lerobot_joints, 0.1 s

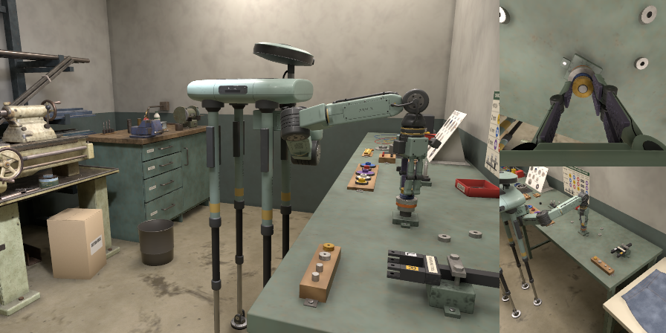R joints 90 112 -81 85 112 -101 152, 613 -367 967, 0 0 -100, 47 -88 0, 34. Torso joints 573. Base. Camera 560 -1507 1241, -36 91 -20, 93 36 0
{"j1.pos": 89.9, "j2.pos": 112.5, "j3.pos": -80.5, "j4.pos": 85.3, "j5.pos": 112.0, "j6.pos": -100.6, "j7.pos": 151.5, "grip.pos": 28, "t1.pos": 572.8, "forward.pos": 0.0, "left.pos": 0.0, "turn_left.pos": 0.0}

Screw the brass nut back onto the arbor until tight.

{"j1.pos": 89.8, "j2.pos": 112.6, "j3.pos": -80.4, "j4.pos": 85.1, "j5.pos": 112.1, "j6.pos": -100.7, "j7.pos": 151.5, "grip.pos": 41, "t1.pos": 572.9, "forward.pos": 0.0, "left.pos": 0.0, "turn_left.pos": 0.0}
